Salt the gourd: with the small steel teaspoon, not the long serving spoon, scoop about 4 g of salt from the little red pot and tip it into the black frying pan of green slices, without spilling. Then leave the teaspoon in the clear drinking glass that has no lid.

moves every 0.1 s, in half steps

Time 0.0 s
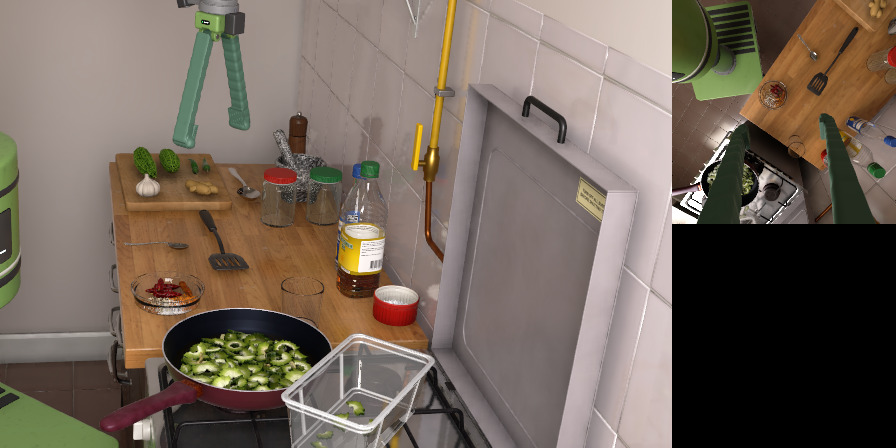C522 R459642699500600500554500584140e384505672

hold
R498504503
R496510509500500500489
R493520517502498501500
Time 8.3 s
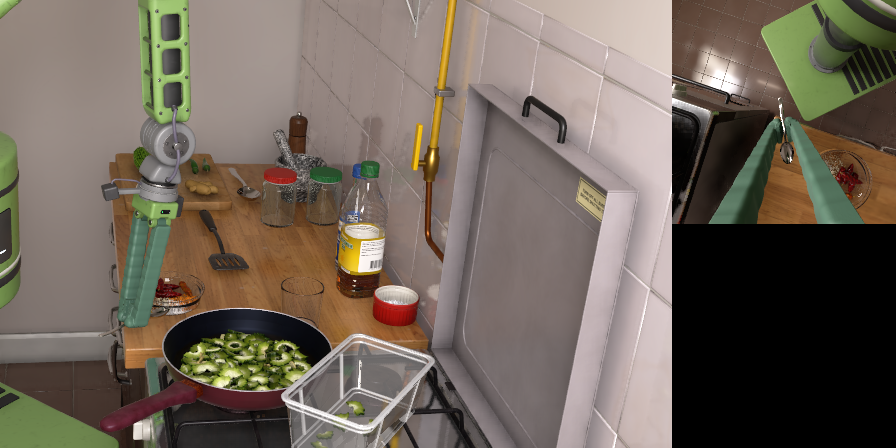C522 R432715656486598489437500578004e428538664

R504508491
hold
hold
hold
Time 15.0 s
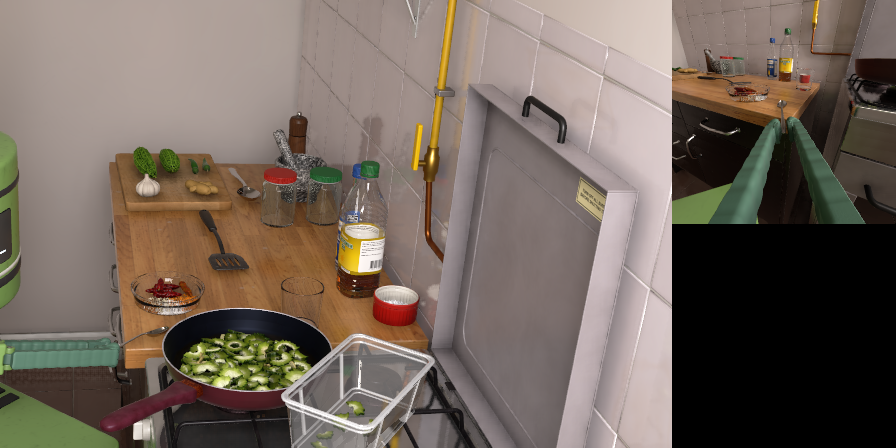C522 R423727648580522556560481422009e368623558

hold
hold
hold
hold
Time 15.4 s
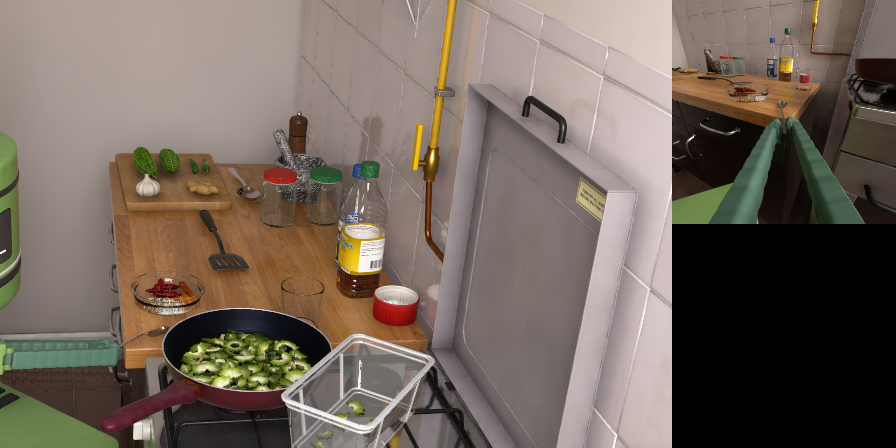C522 R423727648580522556560481422008e368623558

hold
hold
R500498500
R500492500500500503500
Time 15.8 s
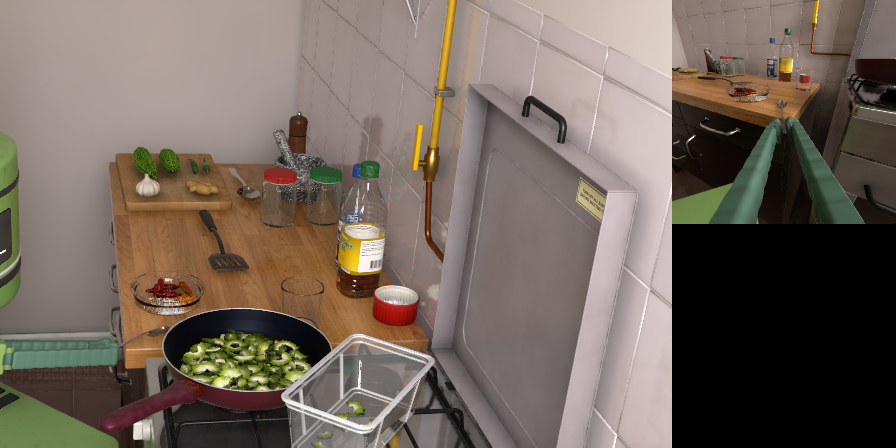C522 R423727648580523556560481422007e368623558

R500482500501500506500
R499472502502498507500
R502460504501498508500
R510450510503498510500
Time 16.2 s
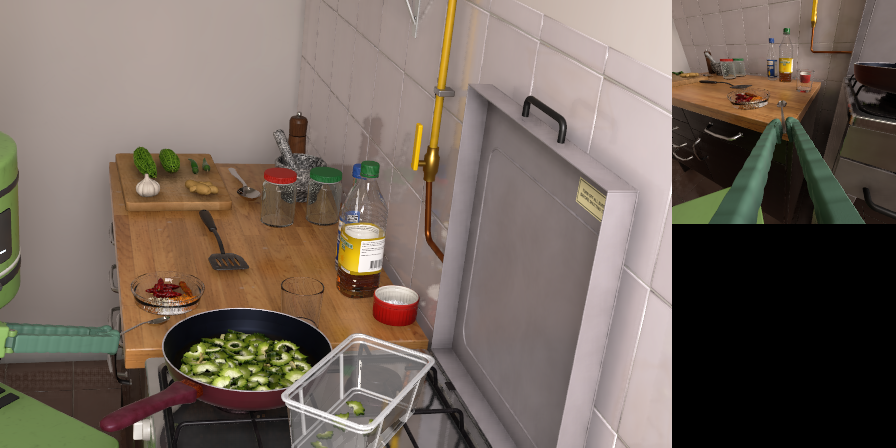C522 R424720648578528556561486422007e370614557

R524446518503498510500
R538444526500498510500
R552444533497496510500
R567448541495494511500
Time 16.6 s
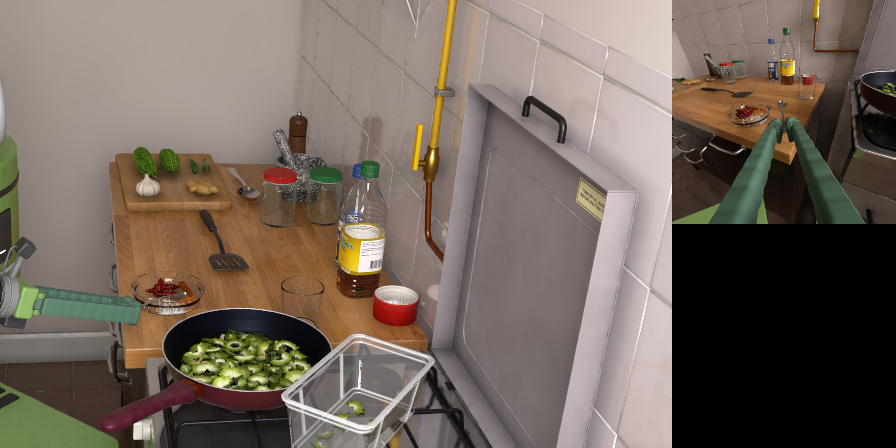C522 R433708655573536558565491425007e391596564

R577454544492492511500
R584456541489492512500
R585460540488490513500
R586464538489490515500
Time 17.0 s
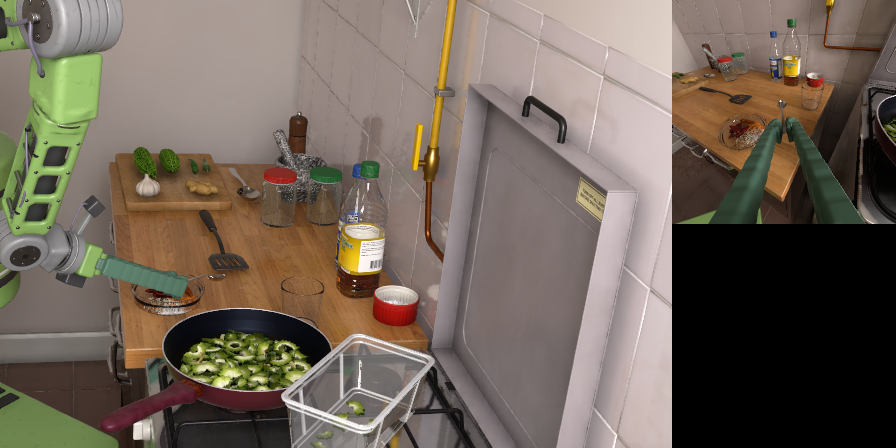C522 R451699664563548560572492431007e420570592

R590466533489492515500
R592468530488492513500
R594470531485492514500
R596472528485490514500
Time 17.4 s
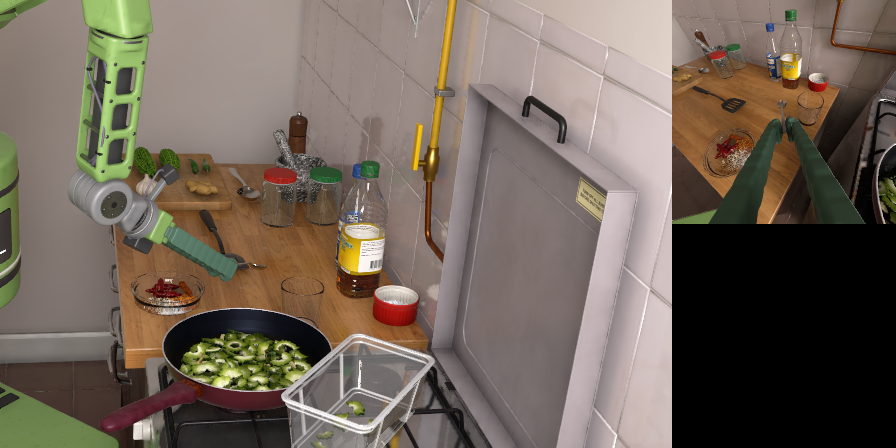C522 R472692671553561559577494437007e426547620

R596474525485490514500
R596476521485492514500
R597478519485492514500
R600482516486492512500
